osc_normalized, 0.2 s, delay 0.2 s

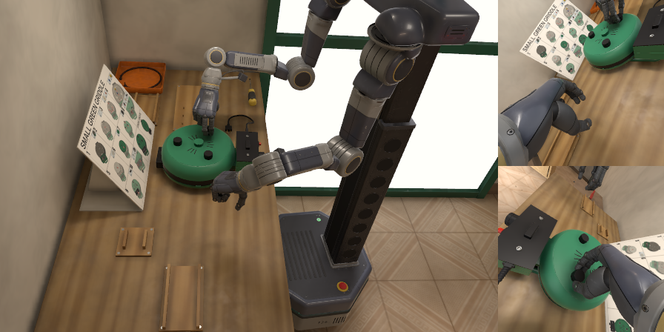R 470 -86 123, 0 -1 -100, 33 94 -1, 20, tips 14 27 124, 24 63 125, 7 63 125, -10 41 59, -21 40 54. L 455 279 163, 0 0 -100, -72 70 0, 41, tips 15 -19 125, 24 -74 125, 6 -75 125, -10 -40 66, -21 -39 59. Base. Camera 613 1087 1092, -17 -70 -69, -98 17 8

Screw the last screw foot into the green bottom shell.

[0.001, 0.006, -0.002, 0.001, 0.000, -0.562, 0.88, 0.000, 0.000, 0.000, 0.000, 0.000, 0.000, 0.000, 0.000, 0.000, 0.000, 0.000, 0.000, 0.000, 0.000, 0.000, 0.000, 0.000, 0.000, 0.000, 0.000, 0.000, 0.14, 0.000, 0.000, 0.000, 0.000, 0.000, 0.000, 0.000, 0.000, 0.000, 0.000, 0.000, 0.000, 0.000, 0.000, 0.000, 0.000, 0.000, 0.000]
